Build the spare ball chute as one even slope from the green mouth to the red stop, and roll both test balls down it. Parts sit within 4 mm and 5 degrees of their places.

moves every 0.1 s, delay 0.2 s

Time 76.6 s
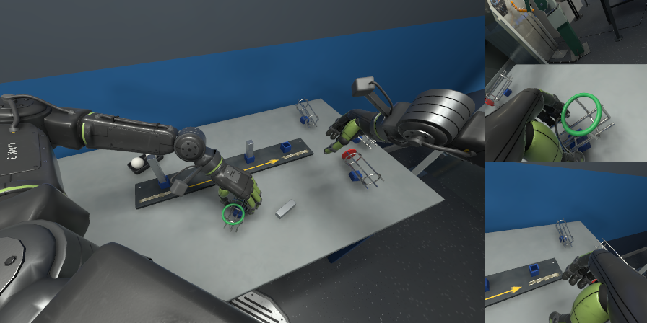C548 R557584341461591517540500592050t515514624i521580626m504579625r488580621l472582609e619545253 L497616313504600495405506530051t516486625i521420626m504420626r488421622l473420609e401553318

L492476513501486504500t500491499i500506499m500504499
L487485521502479506500t500498500i500502500m500501500e490491490
L484491525503475507500i501500500e490493490
L483493527503474507500i500498500m500498500e491495491
L483495528503473507500m500499500e495496494
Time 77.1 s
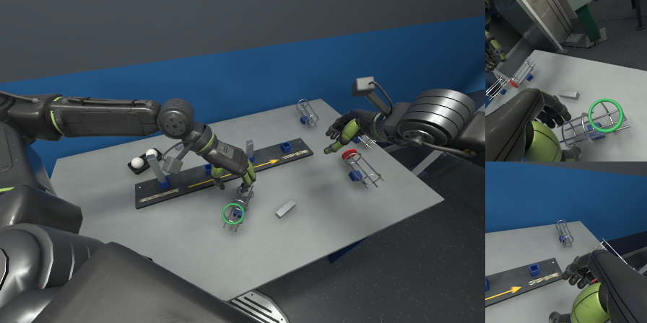C548 R557584341461591517540500592050t515514624i521580626m504579625r488580621l472582609e619545253 L492603320498600497400499507041t515481624i521425625m504425625r488422622l473420609e396547313

L482496528503473507500
L483497527503473507500
L483498528503473508500
L483499528503474508500
L483499528504473508500
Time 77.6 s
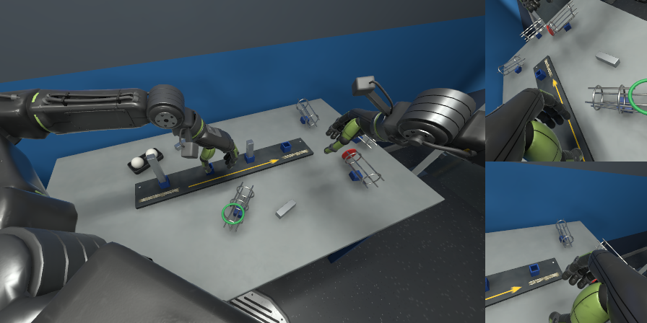C548 R557584341461591517540500592050t515514624i521580626m504579625r488580621l472582609e619545253 L482601336487599499411487457045t515483625i521423625m504423625r488423622l473420609e393545310

L483499528504473508500
L483500528503474507500
L483501528503474507500e512493511
L483502528503473508500e516493514
L483502528503473508500e519493515
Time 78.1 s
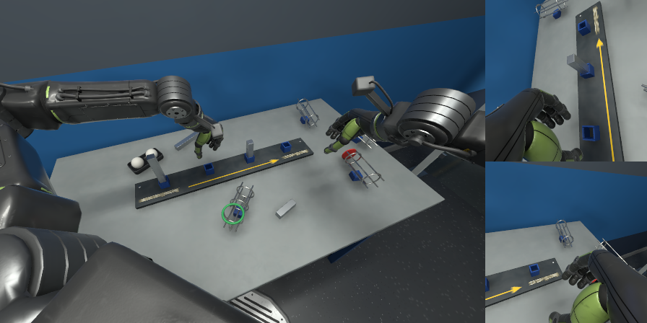C548 R557584341461591517540500592050t515514624i521580626m504579625r488580621l472582609e619545253 L472601352475597494445481419045t515483625i521423625m504423625r488423622l473420609e396544313

L483503528503474508500
L482503528504474508500
L482504528504473508500
L482505528503473508500
L482506528503474508500
